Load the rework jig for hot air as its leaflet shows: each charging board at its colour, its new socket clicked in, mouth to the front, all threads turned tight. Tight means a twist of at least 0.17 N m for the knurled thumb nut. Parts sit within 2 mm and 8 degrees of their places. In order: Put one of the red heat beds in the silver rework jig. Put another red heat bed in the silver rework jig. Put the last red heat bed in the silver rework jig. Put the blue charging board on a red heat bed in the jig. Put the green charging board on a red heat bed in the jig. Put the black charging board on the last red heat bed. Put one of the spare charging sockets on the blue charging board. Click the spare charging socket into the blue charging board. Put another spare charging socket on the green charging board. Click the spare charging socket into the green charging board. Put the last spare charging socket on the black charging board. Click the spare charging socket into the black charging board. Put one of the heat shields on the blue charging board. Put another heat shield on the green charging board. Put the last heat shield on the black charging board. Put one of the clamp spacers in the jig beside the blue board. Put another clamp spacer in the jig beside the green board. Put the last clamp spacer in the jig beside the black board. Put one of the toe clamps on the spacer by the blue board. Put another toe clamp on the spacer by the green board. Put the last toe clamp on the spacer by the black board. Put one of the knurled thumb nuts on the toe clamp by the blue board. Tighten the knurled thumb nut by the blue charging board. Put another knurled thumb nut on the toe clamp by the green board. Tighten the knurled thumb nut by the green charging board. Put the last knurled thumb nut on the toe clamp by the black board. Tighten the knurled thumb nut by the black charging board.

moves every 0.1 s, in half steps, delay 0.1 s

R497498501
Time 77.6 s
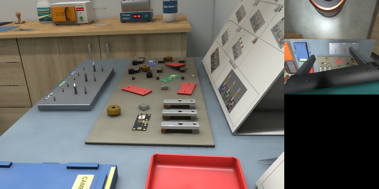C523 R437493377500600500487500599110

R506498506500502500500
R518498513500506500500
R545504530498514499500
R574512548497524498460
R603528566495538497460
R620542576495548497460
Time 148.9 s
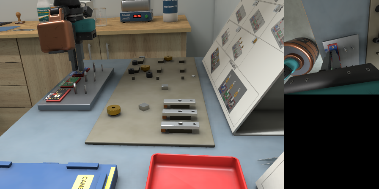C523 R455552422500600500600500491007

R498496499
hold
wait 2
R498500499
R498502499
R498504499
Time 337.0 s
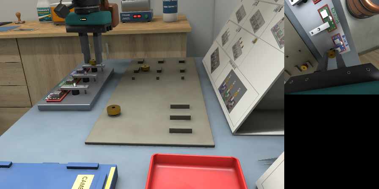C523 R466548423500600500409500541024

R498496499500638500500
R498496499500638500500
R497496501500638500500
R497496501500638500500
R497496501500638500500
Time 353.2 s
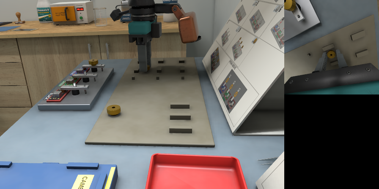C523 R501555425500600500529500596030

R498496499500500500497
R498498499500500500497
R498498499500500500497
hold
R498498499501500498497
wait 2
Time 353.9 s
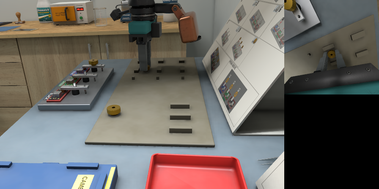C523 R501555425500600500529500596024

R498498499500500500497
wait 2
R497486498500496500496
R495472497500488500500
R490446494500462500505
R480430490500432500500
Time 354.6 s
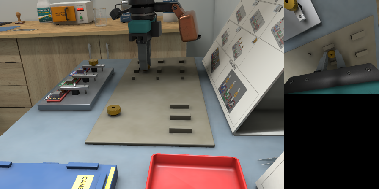C523 R501553425500600500527500596024

R470432484500400500500
R461448479500380500500
R452472471500368500500
R444486465500366500500
R438494464500364500500
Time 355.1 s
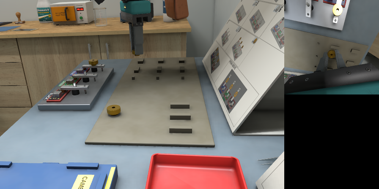C523 R495542421500600500459500591024

R434496462500364500500
R434496462500364500500
R434496462500364500500
R434496462499364502500
R434498462499364502500
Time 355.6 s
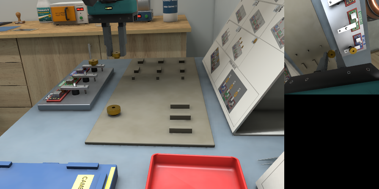C523 R482541414501600500401501515024

R436498463499364502500
R439498465499364502500
R446498469499364502500
R455498474499368502500
R465504481499386502500
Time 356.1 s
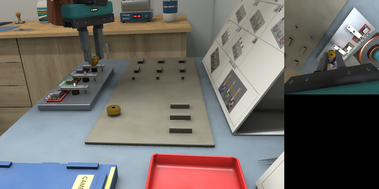C523 R469542406500600500435500424024

R475510487500410500500
R484516492500444500500
R493518496500470500500
R497510498
hold
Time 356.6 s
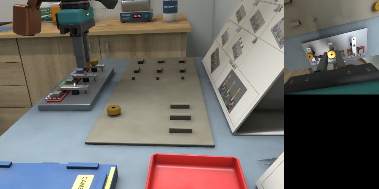C523 R464544403500600500491500400024

hold
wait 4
R497502501
R497508501
R498512499
R498512499
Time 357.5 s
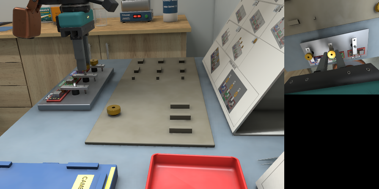C523 R464545403500600500492500400024

hold
hold
R498502499500546500504
R498502499500590500500
R498502499500628500500
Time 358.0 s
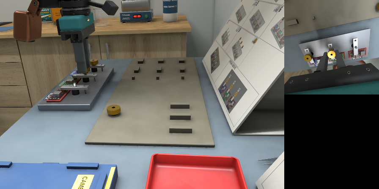C523 R464547403500600500488500401024

R498502499500636500500
R498500499500638500500
R498500499500638500500
R498500499500640500500
R498500499500640500500
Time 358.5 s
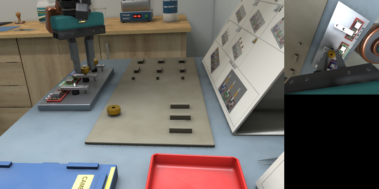C523 R464547403500600500412500453024

R498500499500640500500
R498500499500640500500
R498500499500640500500
R498500499500640500500
R498500499500638500500
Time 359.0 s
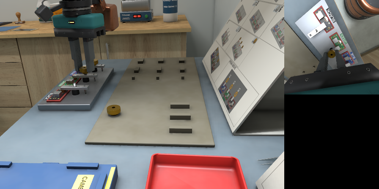C523 R464547403500600500414500551024

R498500499500638500500
R498500499500638500500
R498500499500640500500
R498500499500640500500
R498500499500640500500
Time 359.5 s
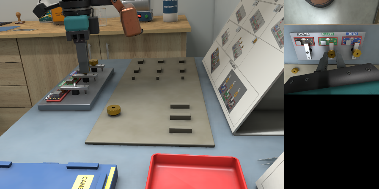C523 R464547403500600501498499600024

R498500499500640500500
R498500499500640500500
R498500499500640500500
R498500499500638500500
R497500501500638500500
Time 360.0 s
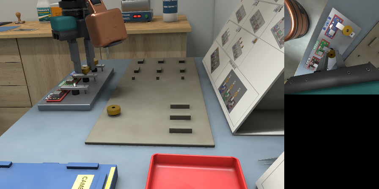C523 R464547403501600501584499554024

R497500501500640500500
R497500501500640500500
R497500501502640501500
R497500501502638501500
R497500501502640501500
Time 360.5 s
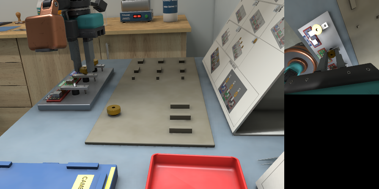C523 R464547403501600500590499456024

R498500499502618501500
R498500499502576501500
R498500499502534501510
R498500499500510500506
R497498501
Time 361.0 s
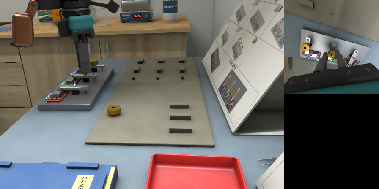C523 R464548403500600500538500407034

R497496501
hold
hold
R498498499500456500500
R498498499500410500500
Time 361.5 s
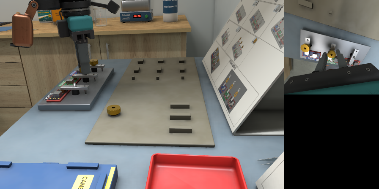C523 R464548403501600500537499407030

R498498499500372500500
R499498502500364500500
R499498502500362500500
R497498501500362500500
R498498499498362499500
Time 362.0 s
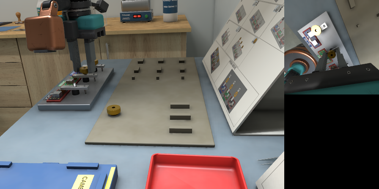C523 R464548403500600500596500472030

R498498499499362497500
R498498499499362497500
R497496501500362500500
R497496501500362500500
R498498499500362500500
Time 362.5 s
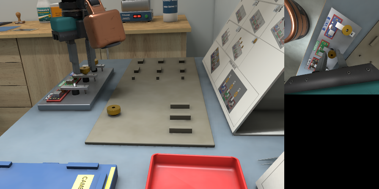C523 R464548403500600500574500567030

R498498499501362498500
R498498499501362498500
R498498499501362498500
R498498499500362500500
R498498499500362500500
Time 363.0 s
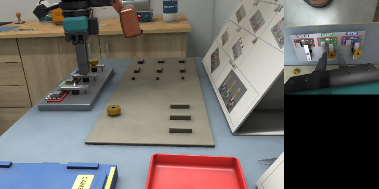C523 R464548403500600500481500598030

R499498502500362500500
R499498502500362500500
R498498499500362500500
R498498499500362500500
R498498499500362500500
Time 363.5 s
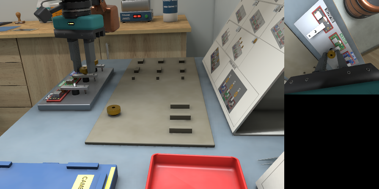C523 R464548403500600500407500535030

R498498499500362500500
R498498499500362500500
R498498499500362500500
R500498500500362500500
R500498500500362500500
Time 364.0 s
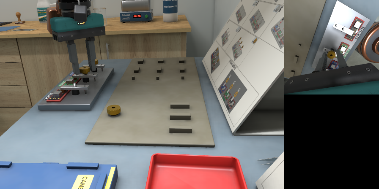C523 R464548403501600500421501439030

R500498500500362500500
R497498501499384502495
R497498501497426501500
R497498501498468499495
R498498499500492500495
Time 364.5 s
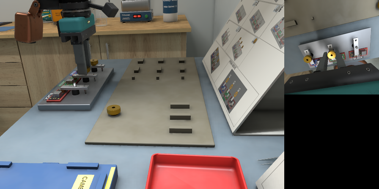C523 R464548403500600500491500400025

hold
R498498499500500500495
R498498499500500500504
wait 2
R498498499500546500500
R498498499500592500500
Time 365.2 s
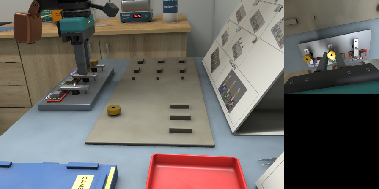C523 R464548403500600500493500400024

R498498499500630500500
R498498499500640500500
R498496499500642500500
R498496499500642500500
R498496499501640498500
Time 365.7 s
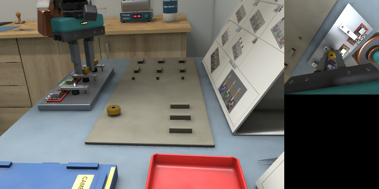C523 R464548403500600500421500438024

R498496499501640498500
R498496499501640498500
R498496499500642500500
R498496499500642500500
R498496499500642500500
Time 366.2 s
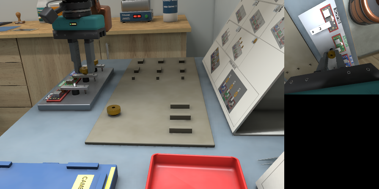C523 R464548403500600500407500537024

R498496499500640500500
R498496499500640500500
R498496499500640500500
R498496499500642500500
R498496499500642500500
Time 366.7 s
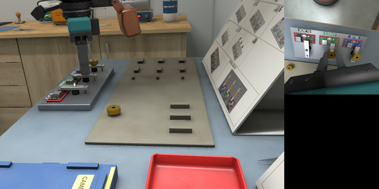C523 R464548403500600501485499599024

R498496499499642502500
R497496501499640502500
R497496501499640502500
R497496501500642500500
R497496501500642500500
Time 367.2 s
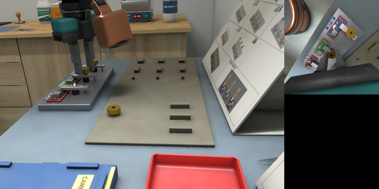C523 R464548403500600501578499563024

R498496499499642502500
R498496499499640502500
R498496499501640503500
R497496501502640501500
R497496501502642501500
